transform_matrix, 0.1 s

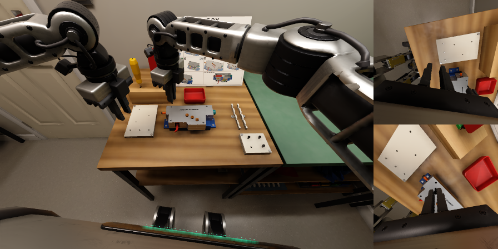R 481 102 118, -1 0 -100, 92 -39 -1, 8. L 360 220 152, 0 0 -100, 96 -27 0, 19. Base. Head 6 52. Camera 115 8 437, 61 6 -79, 10 -99 0
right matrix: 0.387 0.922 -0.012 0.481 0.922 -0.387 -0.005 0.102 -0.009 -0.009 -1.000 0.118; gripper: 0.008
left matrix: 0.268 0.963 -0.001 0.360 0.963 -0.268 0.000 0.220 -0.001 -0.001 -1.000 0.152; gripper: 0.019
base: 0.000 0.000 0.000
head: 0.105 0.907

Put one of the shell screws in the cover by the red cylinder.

right matrix: 0.387 0.922 -0.001 0.486 0.922 -0.387 -0.001 0.108 -0.002 -0.001 -1.000 0.103; gripper: 0.000
left matrix: 0.268 0.963 -0.003 0.360 0.963 -0.268 -0.001 0.220 -0.002 -0.002 -1.000 0.152
